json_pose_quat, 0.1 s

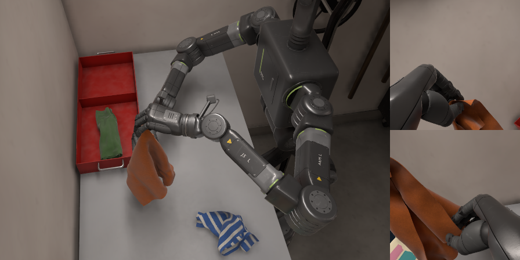R 507 159 211, -11 97 -21, 99 13 8, 8, tips 15 34 124, 21 57 126, 4 58 125, -13 59 122, -28 62 109. L 511 195 420, 65 -29 -71, -65 28 -71, 0, tips 15 -35 123, 21 -48 125, 4 -45 124, -13 -47 121, -28 -49 109. Base. Camera 488 869 1234, -12 -61 -79, -98 18 0
{"right": {"position": [0.507, 0.159, 0.211], "rotation": [0.452, -0.493, -0.601, -0.436], "gripper": 0.008, "thumb": [0.015, 0.034, 0.124], "index": [0.021, 0.057, 0.126], "middle": [0.004, 0.058, 0.125], "ring": [-0.013, 0.059, 0.122], "little": [-0.028, 0.062, 0.109]}, "left": {"position": [0.511, 0.195, 0.420], "rotation": [0.209, -0.507, 0.772, -0.322], "gripper": 0.000, "thumb": [0.015, -0.035, 0.123], "index": [0.021, -0.048, 0.125], "middle": [0.004, -0.045, 0.124], "ring": [-0.013, -0.047, 0.121], "little": [-0.028, -0.049, 0.109]}, "base": [0.000, 0.000, 0.000]}

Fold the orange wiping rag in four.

{"right": {"gripper": 0.000, "thumb": [0.015, 0.038, 0.124], "index": [0.021, 0.051, 0.126], "middle": [0.004, 0.053, 0.125], "ring": [-0.013, 0.053, 0.122], "little": [-0.027, 0.058, 0.109]}, "left": {"position": [0.512, 0.195, 0.420], "thumb": [0.020, -0.071, 0.105], "index": [0.018, -0.025, 0.113], "middle": [0.005, -0.035, 0.118]}}
